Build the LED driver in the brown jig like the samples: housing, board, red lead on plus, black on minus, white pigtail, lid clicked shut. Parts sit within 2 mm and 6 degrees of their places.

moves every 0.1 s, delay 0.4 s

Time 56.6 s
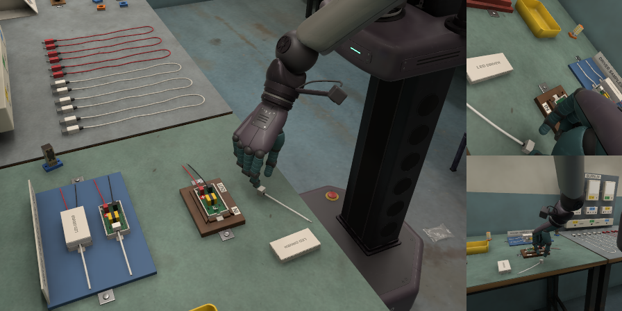C539 R513641412500600500439500421011t515529624i515566625m507544574r490541566l478539559e586527418

R500514501
R500518501e499521490
R500516501e501520491
R500511501
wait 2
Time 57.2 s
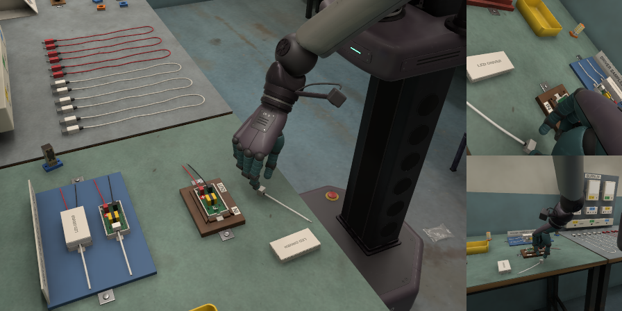C539 R513644412500600500439500421011t515529624i515566625m507544574r490541566l478539559e585531416

hold
Rt500504500i501495500
hold
Ri501495500
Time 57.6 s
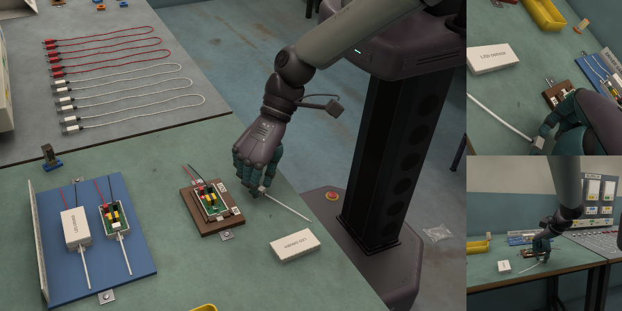C539 R513648412500600500439500421011t515529624i515566625m507544574r490541566l478539559e585535415

Rt500503500i500495500
Rt500503500i500495500
Rt500503500i500495500
Rt500502499i500496498
Rt500504499i501495498m500500497r500500498l501500498
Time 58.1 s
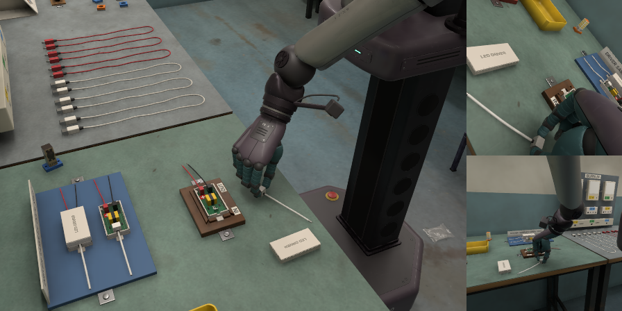C539 R513648412500600500439500421005t515532624i516561626m506544574r490541566l478539559e585535415

Rt500507498i501494498r500500497
R501498501m500500497l501500497
R500495501i501494499m500500497r500500497
R500488501t501506499m500500497r500500497l500500498
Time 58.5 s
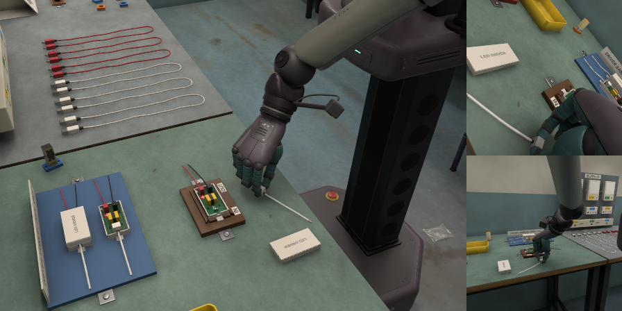C539 R513648412500600500439500421004t515532624i516558626m506544574r490541566l478539559e585535415

R500480501
R499468500500501500500e503466517
R495458496500504500500m500500499r499501499l500501499e503455525
R483453487500513499500e498448531
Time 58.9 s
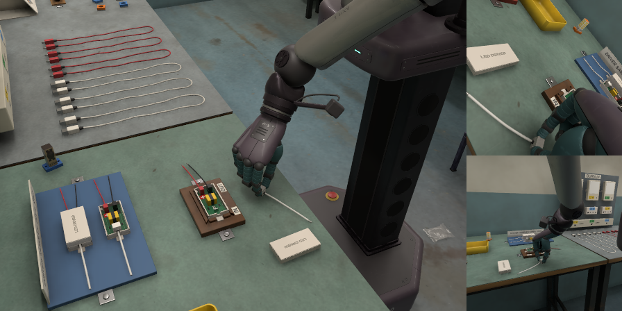C539 R513647412500600500439500421003t515533624i516558626m507544570r490541563l479539556e586534415

R469455478500523500500
R456472468501532500500
R450493463501536501500e451477516
R456515468500530501500e455504496
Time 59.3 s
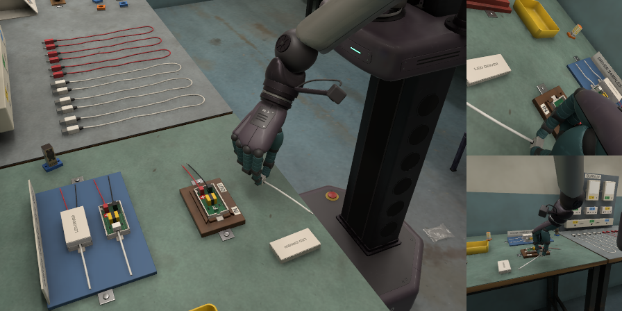C539 R512636411500600500437500423003t515533625i516558626m507544568r490541560l479540555e586519423

R469530477499521501500e472526481
R485534490499511501500e494537473
R496529496e507536475
R499516501500502501500e510524484
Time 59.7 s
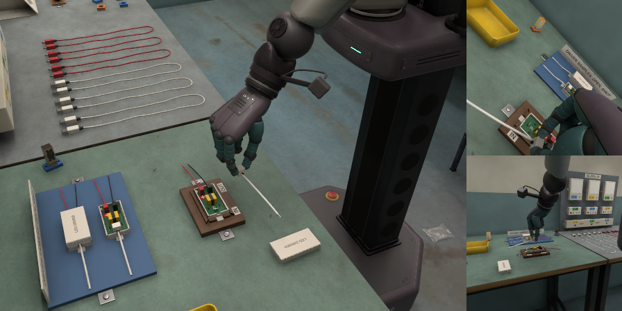C539 R498628401501600501413501450003t515533625i516558626m507544568r490541560l478540554e572510429

R500507501e507513492
Re503505497
R501500501
hold
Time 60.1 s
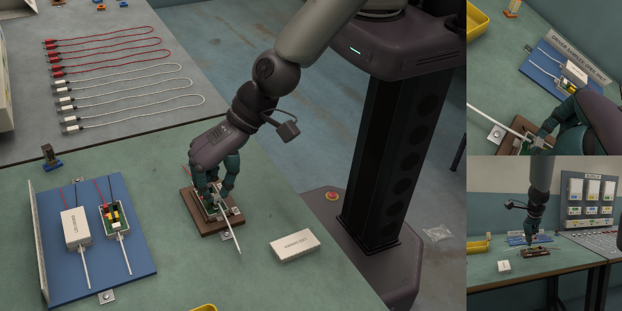C539 R492638396500600500407500463003t515533625i516558626m507544568r490541560l478540554e571518423

hold
R500502502
R500504503
R500506502
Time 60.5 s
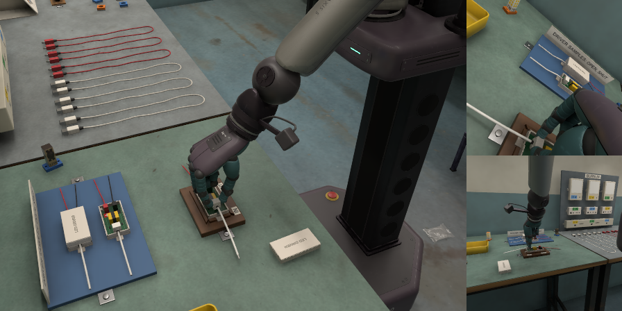C539 R491640396500600500407500463003t515533625i516558626m507544568r490541560l478540554e573522421

R500506502
R500505501
hold
hold
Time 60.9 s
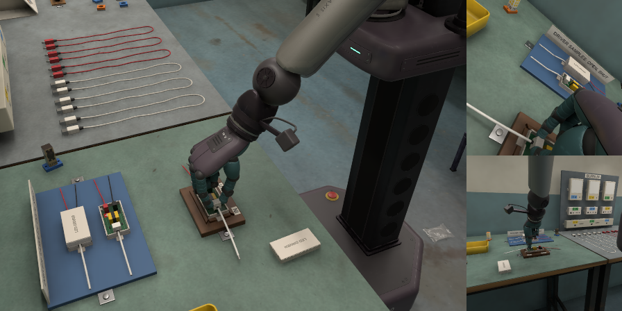C539 R492641396500600500407500463003t515533625i516558626m507544568r490541560l478540554e573524419

hold
Rt501505499i500495499
Rt500502500i500498500
Rt500499500i500501500
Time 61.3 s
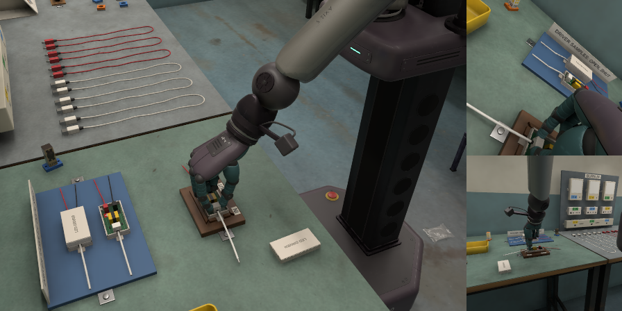C539 R491643396500600500407500463003t515533625i516558626m507544568r490541560l478540554e574526418

Rt500497500i500503500
Rt500495499i500505499
Rt500495500i499506499m500500502r500500502l500500502
Ri499504499r500499504
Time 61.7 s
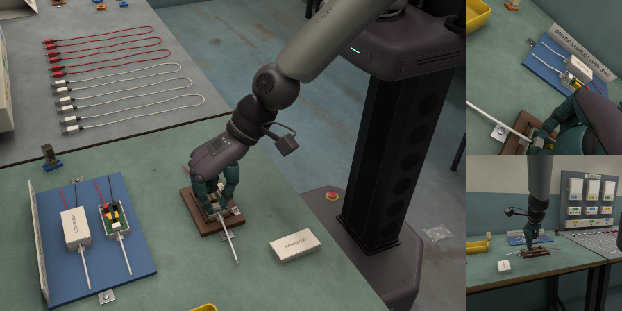C539 R491643396500600500407500463004t515533625i516559627m507544568r490541560l478540554e574526418

Rt500497500i499503500m500501503r500499505l500500503
Rt500501500m500500502r500499503
R500495502t500502500m500500502r500500502l500500502
R500489502m499500502
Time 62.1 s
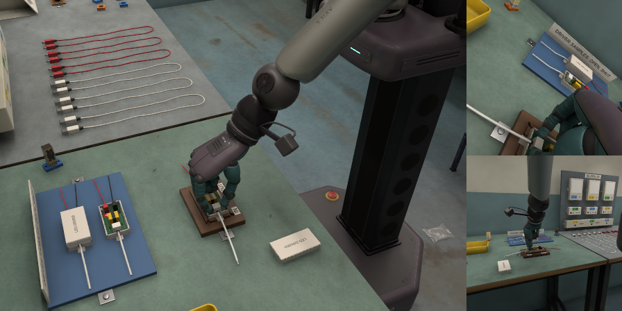C539 R491643396500600500407500463010t515529624i516563625m507544569r490541561l478540555e574525418

R500489501m499500502r500500501
Rt500501500i500499500l501499501
Rm500500502
hold
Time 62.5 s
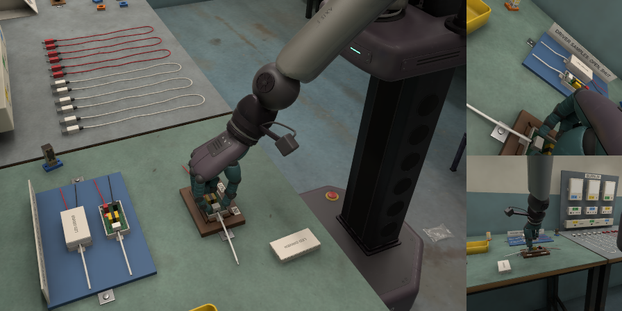C539 R491642396500600500407500463011t515528625i515565625m507544571r490540565l478540558e573524419

Rm500500501
R501499502
R506500505501500496500
R511501508503500492500
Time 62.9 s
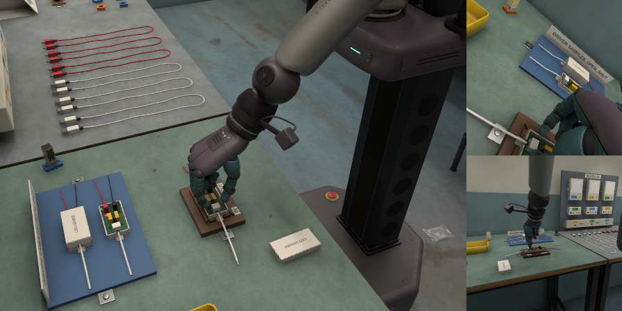C539 R491640396500600500407500463009t515530625i515564626m506544574r490540566l479539559e572522421

R512497508503500490500
hold
R504498502e475489517
R503505501e500505496
R502510501e507512487
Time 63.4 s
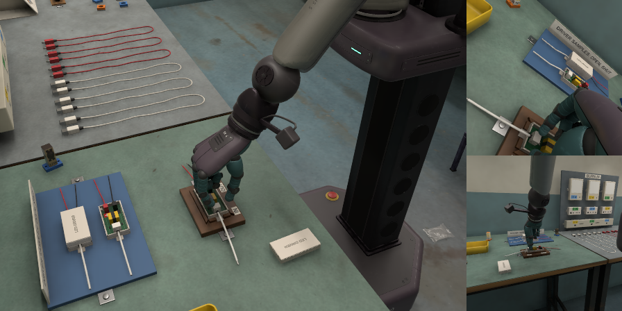C539 R494641398506600503407506464010t515530625i515565626m506544574r490540566l479539559e566517424

R501513502i500497499e509515484
R502514502i501496499e510516484
R503514502i501495499e507514487
Re503510491
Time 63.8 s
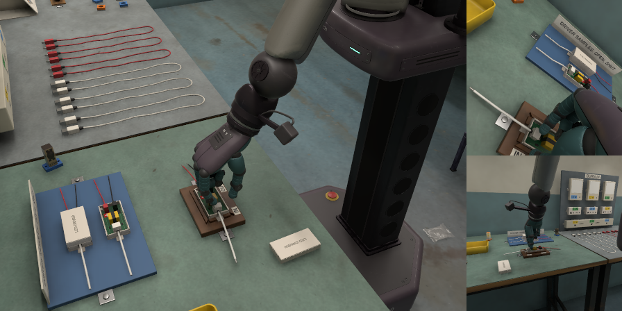C539 R495641398509600503407510464011t515530625i515567626m506544574r490540566l479539559e554511432

R506512503
hold
hold
Ri500499501
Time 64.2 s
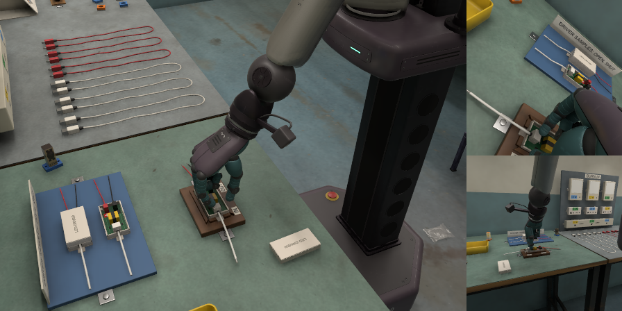C539 R493641398508600503407508464009t515530625i515563624m506544574r490540566l479539559e557513429

R507512504
R509513505
R511514505
R511514505i500499501
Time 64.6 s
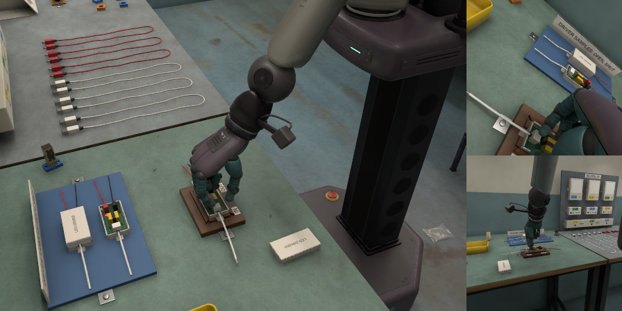C539 R493641398507600503407508464009t515530625i515563624m506544574r490540566l479539559e558514428

hold
hold
hold
R505507505500500501500t500493500i500504501
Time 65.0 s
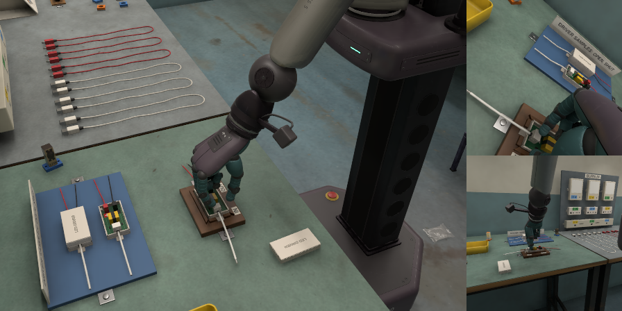C539 R494641398507600502407507464010t515530625i515565625m506544574r490540566l479539559e561515426

R503496503498500506500t500485500i500515501
R504488501498497507500i500518500
R504481498498493505500i500518500e533508496
R508479495499485501500i500506499e523501500
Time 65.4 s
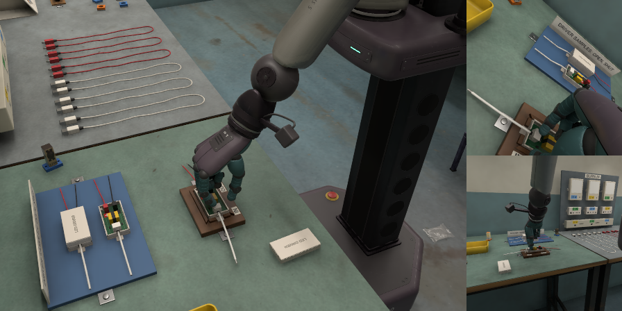C539 R494641398506600502407507464011t515529625i515565626m506544574r490540566l479539559e566517424

R515483492499476500500i500498500e523506498
R524488486500465500500e523512495
R529492483500457500500i500497500e515513495
R532494481500453500500e506511496
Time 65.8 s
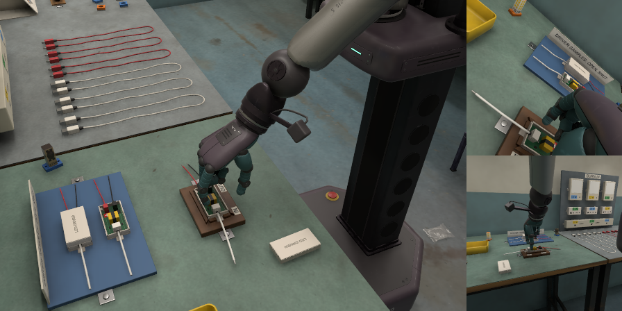C539 R496637398500600500409500459033t515515625i515583626m506544574r490540566l479539559e580523420

R532496481499451500500e497508496
R532498481499451500500e491507495
R533501481499451500500e487507495
R533503481500451499500e486509494
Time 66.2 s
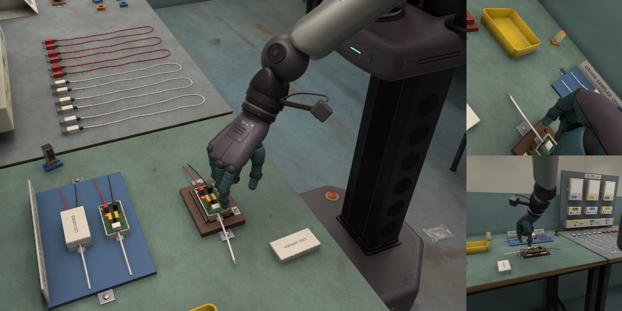C539 R505633392500600501439501421032t515515625i515580626m506544574r490540566l479539559e587527419

R533506481500451499500e486512493
R529510483500455499500e486515492
R525515486499462499500e488519491
R517518491499475499500
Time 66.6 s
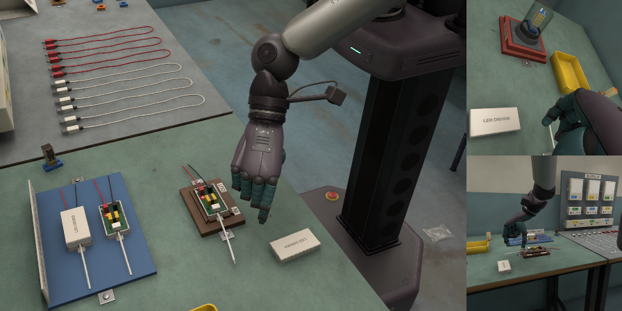C539 R514633386499600500485500401032t515515625i515579626m506544574r490540566l479539559e586528418

R510519495500486499500
R504513499500494500500
hold
R501501501
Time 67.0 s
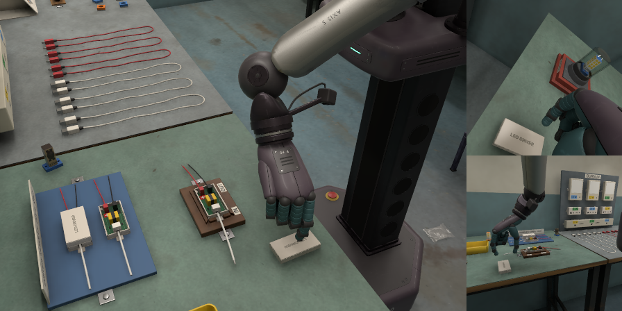C539 R524637379500600500536500407032t515515625i515579626m506544574r490540566l479539559e581533415

hold
hold
R501507501
R501515501
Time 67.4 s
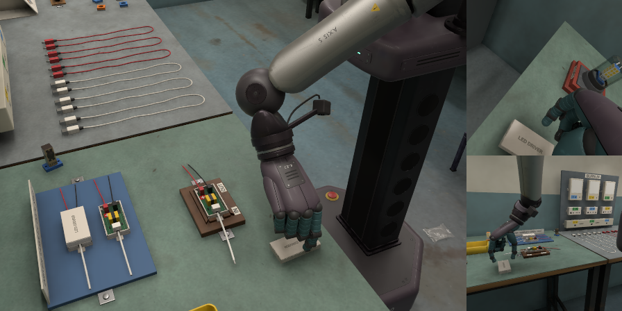C539 R526641378500600500544500410032t515515625i515579626m506544574r490540566l479539559e579537413

R500519501
R500517501
R500510501
R501505501
hold
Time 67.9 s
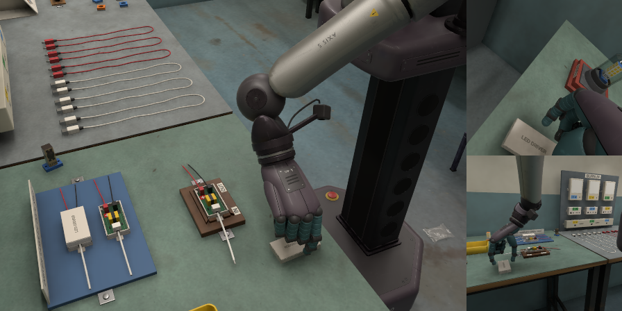C539 R526645378500600500544500410032t515515625i515579626m506544574r490540566l479539559e579539413

hold
hold
Rt500505500i500495500
hold
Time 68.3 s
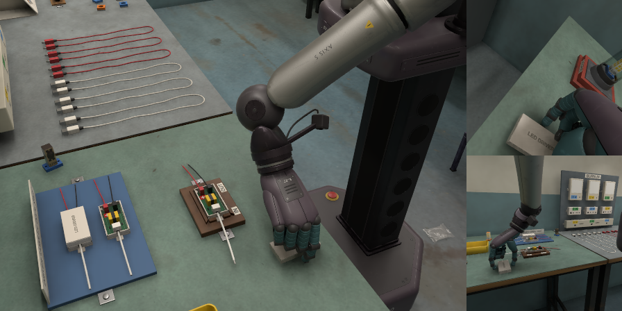C539 R526648378500600500544500410032t515515625i515579626m506544574r490540566l479539559e578542412

Ri500494500
Rt500504500i500494500
Rt500504500i500493500
Rt500504500i500493500
Rt500503499i500495499
Rt501507499i501492498m500500498r500500498l500500498
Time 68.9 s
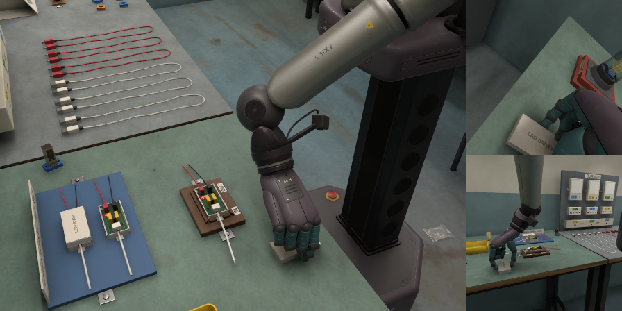C539 R526648378500600500544500410025t515519625i515574626m506544574r490540566l479539559e578542412

Rm500500497r500500497
R500497501t501510498i501491498l501500497
R500492501m500500497r500500497
R500484501500501500500m500500497r500500497l501501498
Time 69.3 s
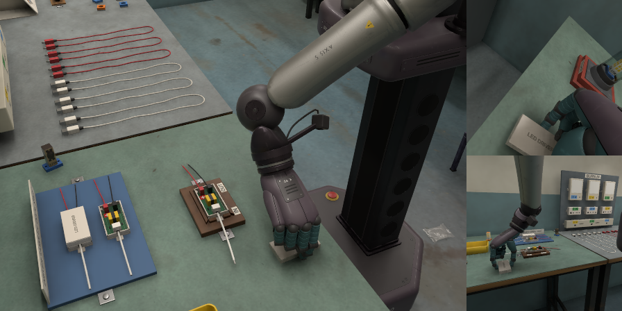C539 R526648378500600500544500410023t515520625i515571626m506544573r490540566l479539559e578542412

R497476504500506500500t500509499m500500497l500500498
R490469508500514500500m500500497r500500497l500500498e509479508
R480468514500525500500m500500497r500501497l500500498e510477509
R471473520500536500500e510478509
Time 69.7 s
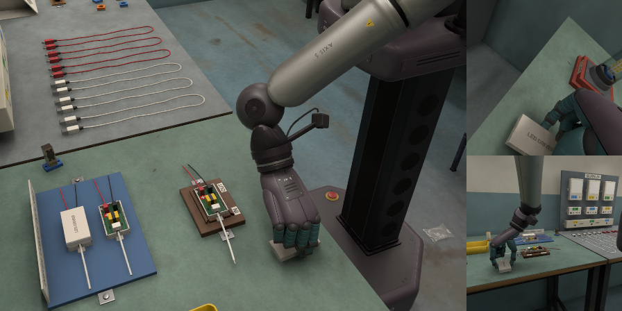C539 R526647378500600500544500410022t515520624i515571626m506544570r490540562l479539556e578541412

R465480525500545500500e509481509
R462487527500549500500m500500499r500501499l500501499e509485507
R461491527500550500500e509490506
R461495527500550501500e508493504
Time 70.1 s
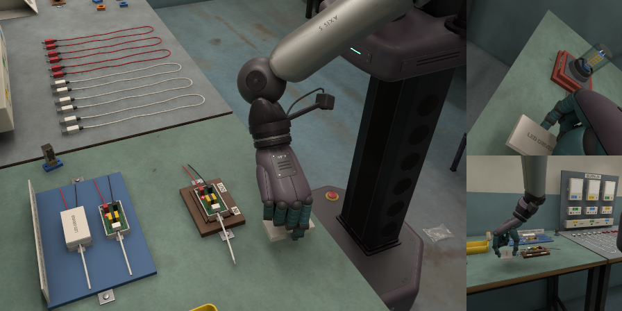C539 R521637381500600500526500403022t515520625i515571626m506544566r490540559l479540553e580534415

R461498527500550501500e506495503
R460501528500551501500e501495502
R463504526500548501500e495496502
R466508523500543501500e488495502
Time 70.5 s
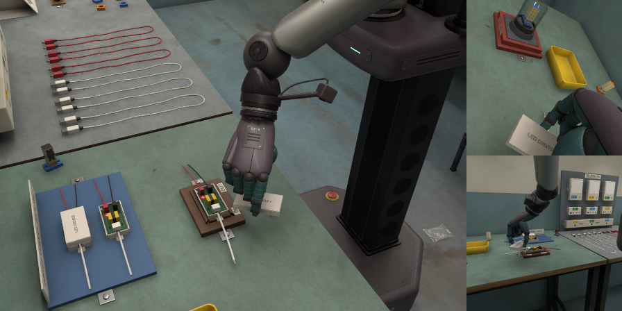C539 R507633391501600500462500408022t515520625i515571626m506544565r490541558l478541552e583528418

R474511518500533501500e485499500
R483516511500522500500e488506496
R492515507501511500500e493510494
Re498508496
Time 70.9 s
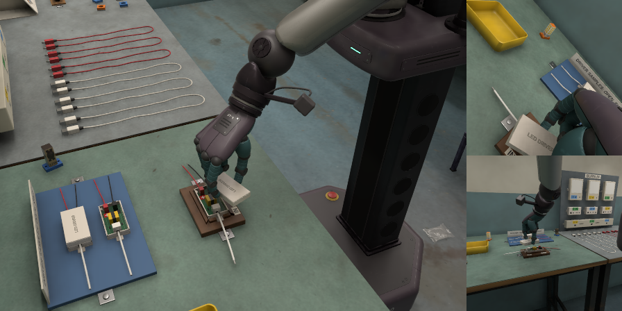C539 R493634400500600500417500444022t515520625i515571626m506544565r490541558l478541552e582526418

hold
hold
R500500501
hold
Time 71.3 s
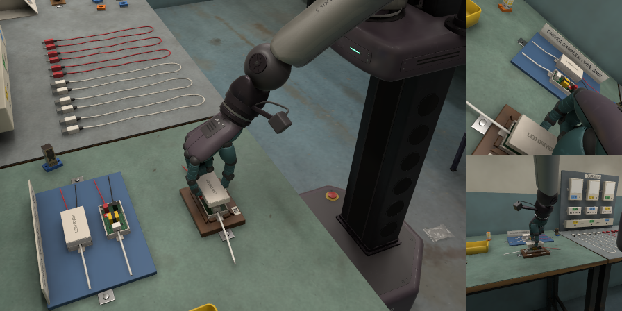C539 R489639402500600500408500461022t515520625i515571626m506544565r490541558l478541552e578528417

R500501501
R500503501
R500505501
R500506501499499500500
R500506501
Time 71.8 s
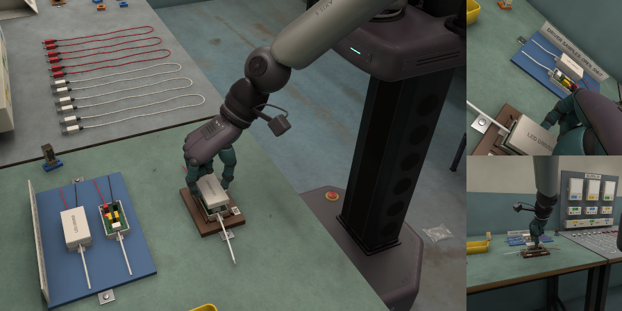C539 R489639403500600500408500461022t515520625i515571626m506544565r490541558l478541552e578529417

R500506501
R501505501
hold
hold
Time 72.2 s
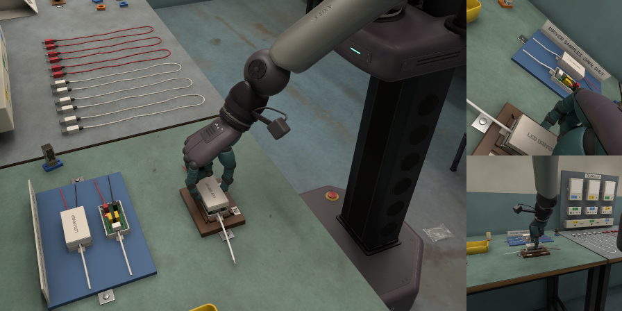C539 R489641402500600500408500460022t515520625i515571626m506544565r490541558l478541552e578532416

hold
Rt501507499i501493499r500501499
Rt500503500i500498500r500501500
Rt500499500i500501500r500499500
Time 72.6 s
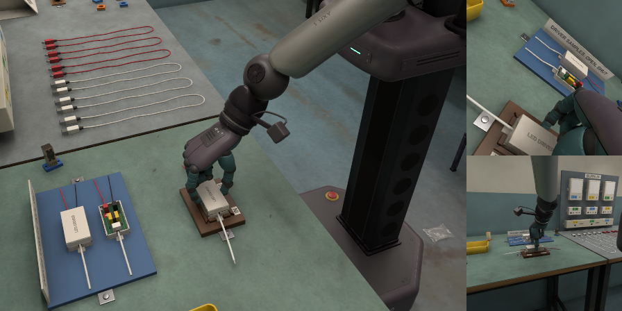C539 R489643402500600500408500460022t515520625i515571626m506544565r490541558l478541552e579533415

Rt500497500i500503500r500499500
Rt500495500i500505500
Rt500495500i500506500m500499504r500500503l500500502
Rt500498500i500504500m500500506r500499504
Rm500500506l501498505
R500498501t500502500m500500505
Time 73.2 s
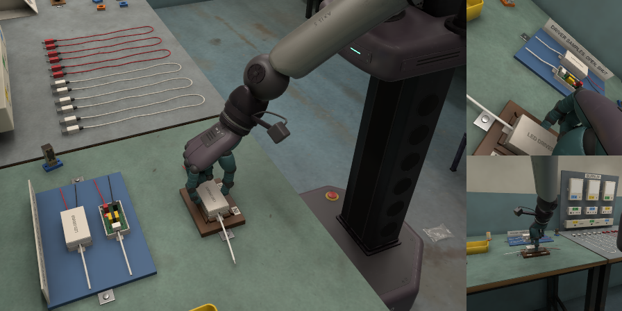C539 R489643402500600500408500460026t515518625i515573626m506544565r490541558l478541552e579533415

R500493501i500499500m500500504r500500502l500500503
R500486501r500500502l500500502
R501487501l500500502
R501491501r500500502
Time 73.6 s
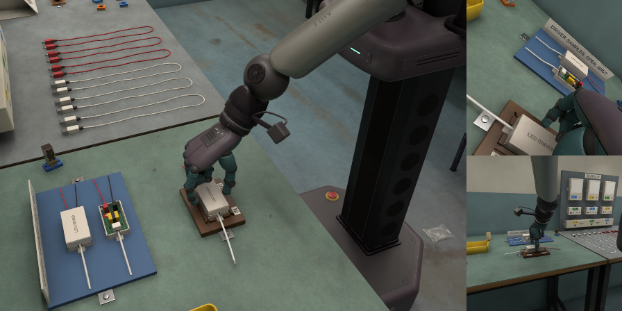C539 R489643402500600500408500460031t515515625i515578626m506544571r490540561l479540556e579533415

Rr500500502
Rl500500501
Rr500500502
R501500502501500500500
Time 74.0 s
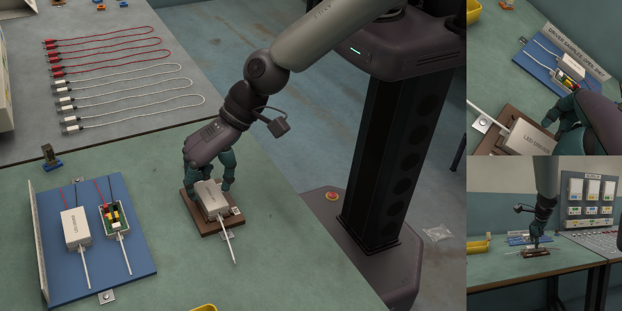C539 R489640402500600499408500460029t515516625i515577626m506544574r490540563l479539558e578529417

R506499505503500495500e486482509
R511498508504500491500e470465520
R515495510504500491500
R517495511502500495500
R514498509
